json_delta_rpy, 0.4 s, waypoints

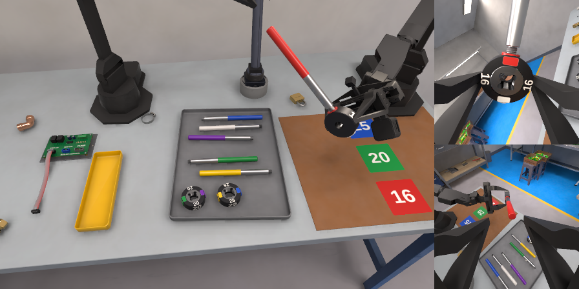R 293 -52 436, 53 58 -62, 74 -67 1, 48. L 444 112 256, 74 -68 4, -43 -51 -74, 59. Camera 839 -132 647, -67 -1 -75, 2 100 -2

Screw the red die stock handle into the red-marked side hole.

{"right": {"position": {"x": 4.0, "y": 2.0, "z": -10.0}, "rotation": {"roll": 17.2, "pitch": 24.8, "yaw": -19.3}}, "left": {"position": {"x": 0.0, "y": 0.1, "z": 0.5}, "rotation": {"roll": -0.3, "pitch": 0.1, "yaw": 0.0}, "grip": 0.75}}
